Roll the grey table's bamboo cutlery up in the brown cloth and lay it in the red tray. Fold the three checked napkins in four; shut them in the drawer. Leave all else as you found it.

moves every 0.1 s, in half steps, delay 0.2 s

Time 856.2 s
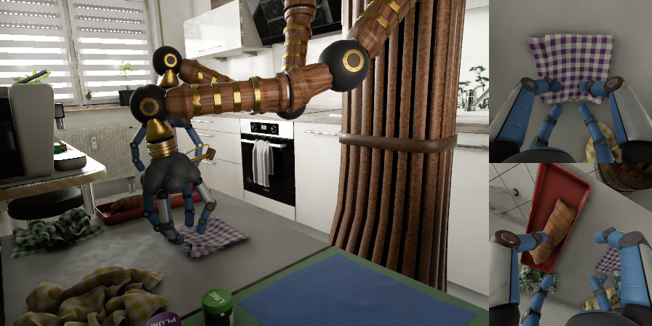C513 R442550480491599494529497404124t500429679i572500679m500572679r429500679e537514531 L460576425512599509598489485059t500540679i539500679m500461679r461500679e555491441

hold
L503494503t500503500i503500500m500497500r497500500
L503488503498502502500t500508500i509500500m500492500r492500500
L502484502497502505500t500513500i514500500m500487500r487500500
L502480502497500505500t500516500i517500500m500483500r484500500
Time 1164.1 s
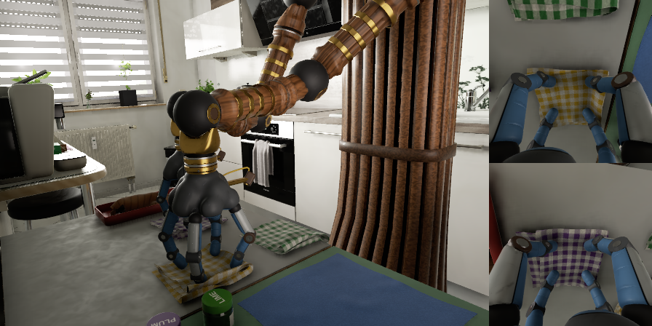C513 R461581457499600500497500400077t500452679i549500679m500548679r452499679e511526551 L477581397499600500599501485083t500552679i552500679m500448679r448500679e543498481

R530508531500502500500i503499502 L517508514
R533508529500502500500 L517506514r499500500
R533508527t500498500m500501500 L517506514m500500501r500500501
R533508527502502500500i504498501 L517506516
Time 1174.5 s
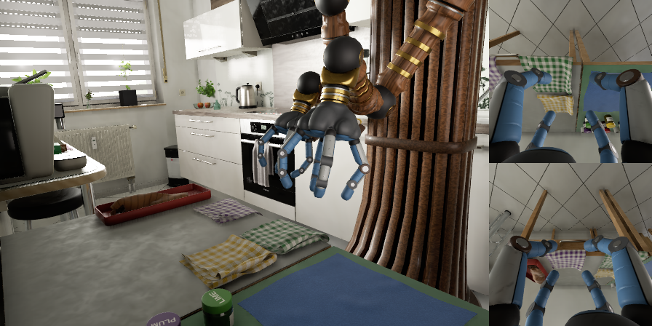C513 R523562501460587471492465406078t500452679i549500679m500549679r451500679e600532611 L535554422476595482596521483104t500562679i562500679m500438679r438500679e605517522

R502508502497500503500t500510500i491500500m500491500r509500500e486502497
R502514502494500507500t500512500i489500500m500488500r512500500
R501520504492500510500t500512500i488500500m500488500r512500500
R501526504491500512500t500505500i489500500m500489500r510500500
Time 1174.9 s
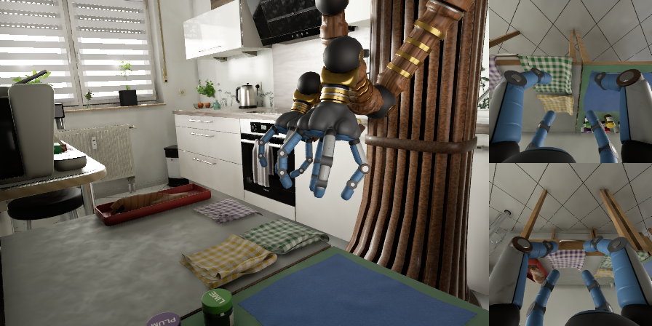C513 R523562501459586471493465407070t500456679i546500679m500546679r455500679e597532614 L535554422476595482596521483104t500562679i562500679m500438679r438500679e605517522

R502532502488500516500t500505500i495500500m500495500r505500500
R502536500486500517500t500501500i499500500m500499500r501500500
R502538500486498517500t500505499i495500498m500495498r506500498
R500536500486498519500t500501500i499500500m500499500r501500500
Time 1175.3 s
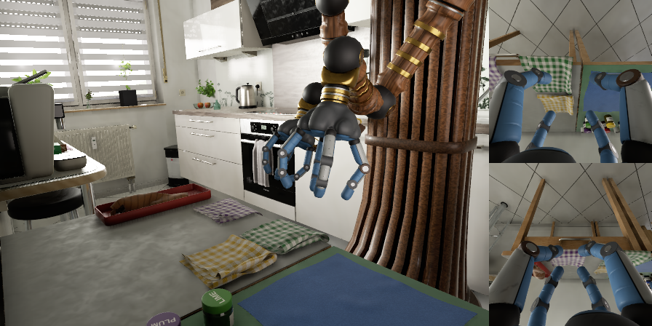C513 R522567501451580465496458409046t500467679i533500679m500533679r467500679e599529622 L535554422476595482596521483104t500562679i562500679m500438679r438500679e605517522

R498536500486500519500t500504498i494500498m500494498r506500498
R498538500486500517500t500499501i500500501m500500501r499500501
R498538498486498517500t500499501
R498538498486498517500t500498501
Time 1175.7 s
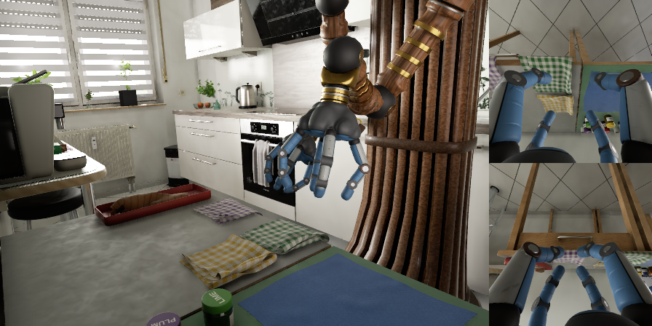C513 R522575500441568457503449414040t500470678i530500678m500530678r470500678e603526629 L535554422476595482596521483104t500562679i562500679m500438679r438500679e605517522

R496538499484500517500
R494538499486500517500
R493542496486500517500
R491544494486500517500
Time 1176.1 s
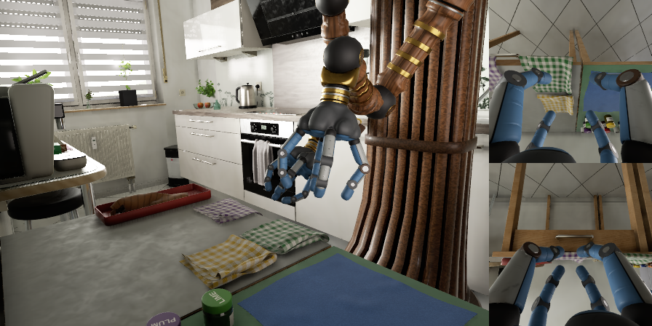C513 R521582499433555450511441420042t500469679i531500679m500530679r470500679e607525631 L535554422476595482596521483104t500562679i562500679m500438679r438500679e605517522

R489544494488500518500e504514460
R487544493488500516500e481516465
R485546493488500516500e458520469
R484544490486500516500e446522464
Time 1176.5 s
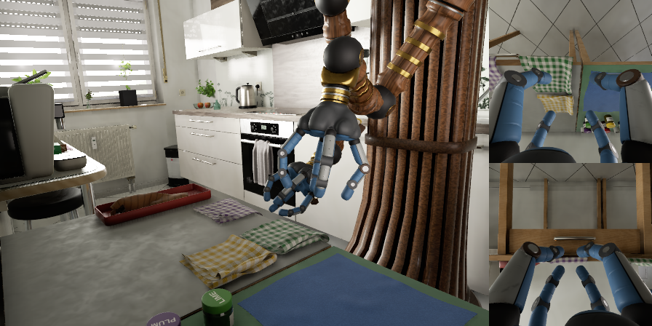C513 R518591497426541446519436426042t500469679i531500679m500531679r469500679e612526625 L535554422476595482596521483104t500562679i562500679m500438679r438500679e605517522

R482540488486500516500
R478536487488500518500
R477528485488500516500
R477520483489500514500
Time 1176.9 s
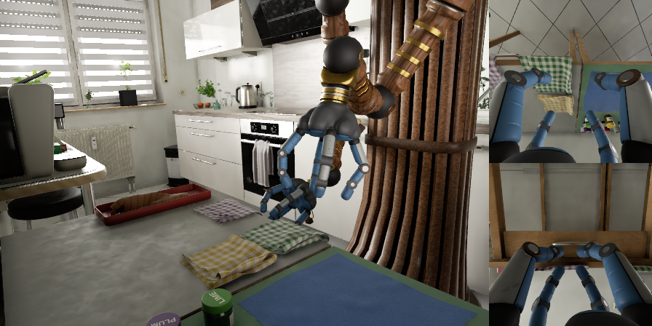C513 R514600494422526443527432432042t500469679i531500679m500531679r469500679e602529620 L535554422476595482596521483104t500562679i562500679m500438679r438500679e605517522

R475516482492500509500
R471512482495500505500
R471508482497500503500
R475506482498500502500
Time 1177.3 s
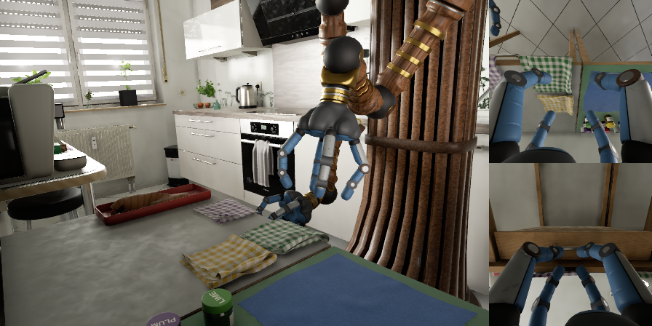C513 R509604490420512441535430438042t500469679i531500679m500531679r469500679e593533611 L535554422476595482596521483104t500562679i562500679m500438679r438500679e605517522

R478504487498500502500
R486500491
R494502499
hold
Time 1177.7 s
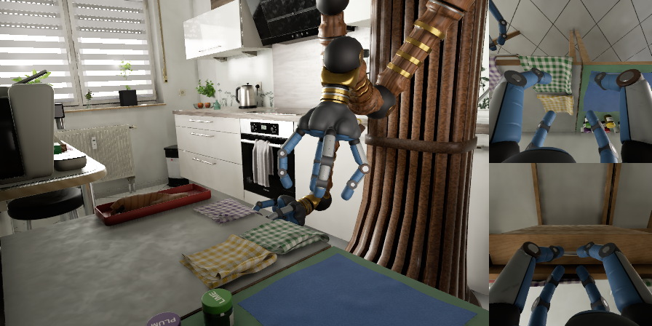C513 R503605485420509440537429440042t500469679i531500679m500531679r469500679e590534604 L535554422476595482596521483104t500562679i562500679m500438679r438500679e606517522

R500500502
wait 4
R500500500
hold
hold
